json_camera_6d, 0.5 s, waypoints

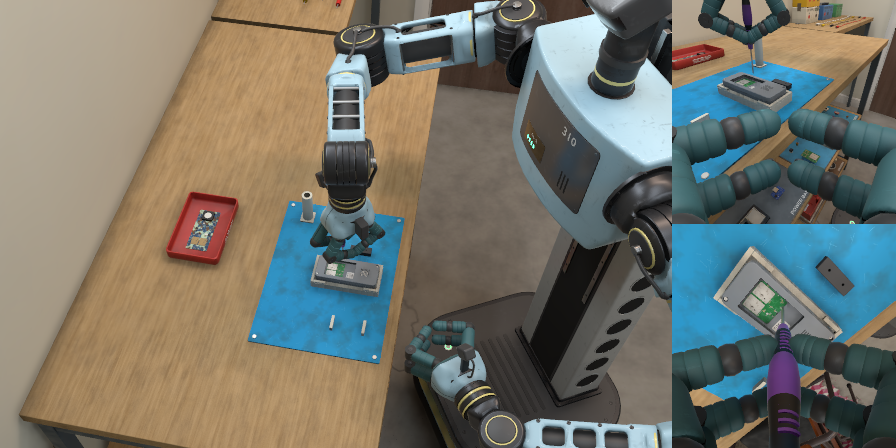R 22 46 1296, 3 63 78, 85 -42 31, 3, tips 18 -10 107, 19 9 107, -19 5 109, -19 -4 109. L 147 169 1213, -42 -64 65, 91 -33 26, 3, tips 19 10 109, 19 -10 109, -19 -10 109, -19 10 109. Base. Camera 1135, 0 -62 -79
{"right": {"position": [0.022, 0.046, 1.296], "rotation": [-0.521, -0.655, 0.547, 0.853, -0.421, 0.308], "gripper": 0.003, "thumb": [0.018, -0.010, 0.107], "index": [0.019, 0.009, 0.107], "middle": [-0.019, 0.005, 0.109], "ring": [-0.019, -0.004, 0.109]}, "left": {"position": [0.147, 0.169, 1.213], "rotation": [-0.046, -0.696, -0.716, 0.908, -0.328, 0.260], "gripper": 0.003, "thumb": [0.019, 0.010, 0.109], "index": [0.019, -0.010, 0.109], "middle": [-0.019, -0.010, 0.109], "ring": [-0.019, 0.010, 0.109]}, "base": [0.000, 0.000, 0.000]}

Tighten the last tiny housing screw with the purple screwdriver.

{"right": {"position": [-0.003, 0.046, 1.295], "rotation": [-0.975, 0.191, -0.114, -0.221, -0.777, 0.589], "gripper": 0.000, "thumb": [0.018, 0.000, 0.100], "index": [0.028, -0.006, 0.093], "middle": [-0.019, -0.013, 0.092], "ring": [-0.019, 0.014, 0.092]}, "left": {"position": [0.147, 0.169, 1.213], "rotation": [-0.046, -0.696, -0.716, 0.908, -0.328, 0.260], "gripper": 0.003, "thumb": [0.019, 0.010, 0.109], "index": [0.019, -0.010, 0.109], "middle": [-0.019, -0.010, 0.109], "ring": [-0.019, 0.010, 0.109]}, "base": [0.000, 0.000, 0.000]}
